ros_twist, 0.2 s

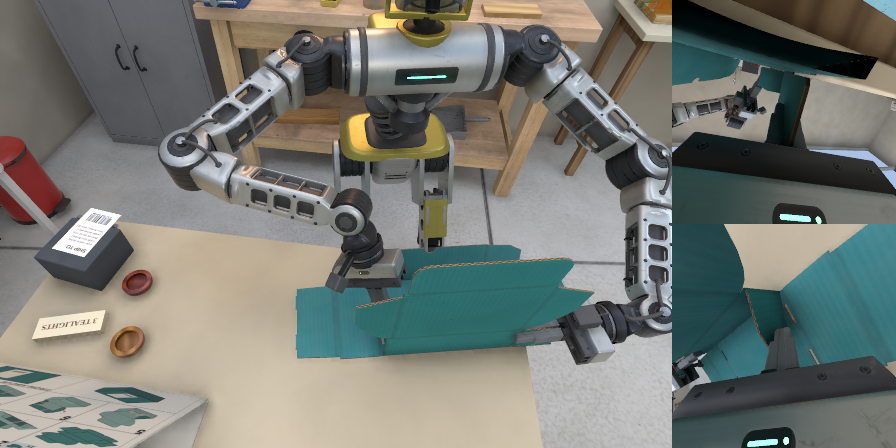R 455 -107 46, 38 28 -88, -30 -87 -40, 0. L 518 117 55, 0 -99 -17, 100 0 -1, 2. Base. Camera 785 -211 681, -65 4 -76, 6 100 -1

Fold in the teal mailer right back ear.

right_twist: {linear: {x: -0.093, y: -0.187, z: 0.003}, angular: {x: 0.94, y: 0.39, z: 0.27}}
right_gripper: {position: 0.000}
left_twist: {linear: {x: 0.000, y: 0.000, z: 0.000}, angular: {x: 0.00, y: 0.00, z: 0.00}}
left_gripper: {position: 0.000}
cmd_vel: {linear: {x: 0.000, y: 0.000}, angular: {z: 0.00}}
